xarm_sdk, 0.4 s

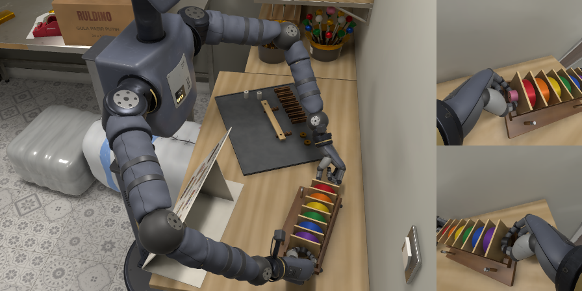R 554 -209 71, -6 82 -57, 98 -6 -19, 10, tips 15 29 124, 17 63 125, 6 45 63, -10 43 56, -22 42 51. L 574 65 67, -17 -71 -68, -98 6 18, 13, tips 15 -26 124, 15 -64 125, 7 -44 73, -10 -41 65, -21 -39 59. Base. Camera 595 -914 1170, -27 67 -69, 94 33 -4
right.set_servo_cartesian([554.2, -209.0, 71.1, -162.1, -53.0, 71.8])
right.set_gripper_position(85)
right.move_thumb(15.5, 29.4, 124.0)
right.move_index(17.4, 63.3, 124.9)
right.move_middle(6.5, 44.8, 62.9)
right.move_ring(-9.8, 43.0, 55.8)
right.move_little(-22.1, 41.8, 50.9)
left.set_servo_cartesian([574.4, 65.2, 67.3, 165.2, -45.2, -82.8])
left.set_gripper_position(112)
left.move_thumb(15.1, -26.3, 123.9)
left.move_index(15.1, -64.0, 125.1)
left.move_middle(6.6, -43.7, 73.2)
left.move_ring(-9.5, -40.6, 64.9)
left.move_little(-21.2, -38.9, 58.7)
base.move(0.0, 0.0, 0.0)

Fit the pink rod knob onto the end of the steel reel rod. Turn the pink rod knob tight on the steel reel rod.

right.set_servo_cartesian([552.9, -208.7, 67.8, -162.7, -52.7, 72.8])
right.set_gripper_position(0)
right.move_thumb(15.5, 61.4, 110.1)
right.move_index(20.1, 35.6, 112.9)
right.move_middle(6.4, 44.7, 63.2)
right.move_ring(-9.9, 43.2, 55.7)
right.move_little(-21.8, 41.8, 50.8)
left.set_servo_cartesian([573.5, 65.2, 66.2, 191.8, -45.3, -101.9])
left.set_gripper_position(0)
left.move_thumb(16.8, -43.9, 119.0)
left.move_index(18.2, -44.5, 119.0)
left.move_middle(6.6, -43.8, 69.0)
left.move_ring(-10.5, -40.6, 60.6)
left.move_little(-20.6, -39.0, 54.5)
base.move(-0.2, 0.0, 0.0)
